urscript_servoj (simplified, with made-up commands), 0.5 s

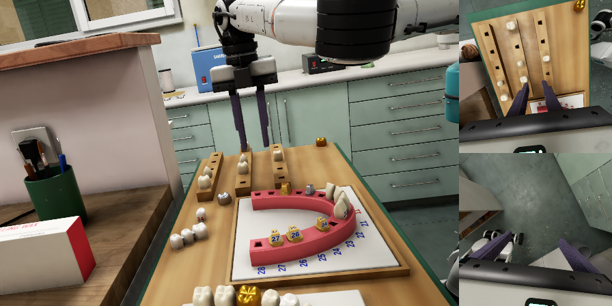R joints 148 62 -127 98 -64 102 -150, 407 -374 261, 0 0 -100, 0 -100 0, 128. L joints 79 84 -69 105 92 -101 -29, 383 460 110, -1 0 -100, -77 -64 1, 35. Torso joints 354. Base. Camera -113 957 322, 72 -62 -31, -68 -72 -16
right: servoj([2.5761, 1.0770, -2.2181, 1.7087, -1.1124, 1.7842, -2.6101])
right: rq_move(0)
left: servoj([1.3805, 1.4648, -1.2052, 1.8317, 1.6013, -1.7543, -0.5056])
left: rq_move(184)
set_torso([0.354])
set_base([0.000, 0.000, 0.0000])

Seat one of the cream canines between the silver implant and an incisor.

right: servoj([2.5754, 1.0783, -2.2186, 1.7094, -1.1125, 1.7835, -2.6104])
left: servoj([1.3950, 1.2436, -1.2600, 1.6324, 1.5227, -1.7196, -0.4607])
set_base([0.000, 0.000, -0.0002])
